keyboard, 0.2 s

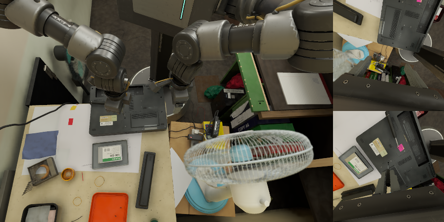R -112 650 271, 0 100 0, 19 0 98, 10. L 90 602 294, 0 100 0, -11 0 99, 92. Base. Camera 1529, 9 92 37, 99 -10 0

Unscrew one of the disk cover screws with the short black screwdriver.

R> w3 e15 x10
